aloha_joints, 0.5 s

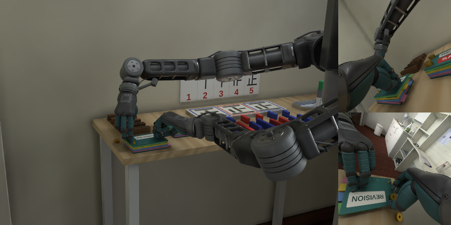R joints 73 16 -60 40 95 -76 -68, 694 -118 42, 1 2 -100, 13 99 2, 27, tips 15 26 124, 24 68 125, 7 67 125, -10 41 66. L joints 62 19 -91 94 -19 -46 90, 594 -129 37, 58 -35 -74, -63 38 -67, 0, tips 16 -48 122, 25 -50 126, 7 -51 126, -10 -41 62. Torso joints 204. Base. Camera 578 1203 541, -1 -95 -30, -100 1 2
[1.089, 0.329, -1.586, 1.648, -0.336, -0.801, 1.570, 0.00, 0.016, -0.048, 0.122, 0.025, -0.050, 0.126, 0.007, -0.051, 0.126, -0.010, -0.041, 0.062, 1.268, 0.284, -1.049, 0.694, 1.659, -1.321, -1.183, 0.28, 0.015, 0.026, 0.124, 0.024, 0.068, 0.125, 0.007, 0.067, 0.125, -0.010, 0.041, 0.066, 0.204, 0.000, 0.000, 0.000]

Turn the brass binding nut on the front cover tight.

[1.084, 0.330, -1.590, 1.644, -0.333, -0.800, 1.570, 0.00, 0.015, -0.049, 0.122, 0.022, -0.043, 0.123, 0.006, -0.045, 0.124, -0.010, -0.041, 0.062, 1.269, 0.281, -1.048, 0.687, 1.659, -1.330, -1.199, 0.28, 0.015, 0.025, 0.124, 0.024, 0.069, 0.125, 0.007, 0.067, 0.125, -0.010, 0.041, 0.065, 0.204, 0.000, 0.000, 0.000]
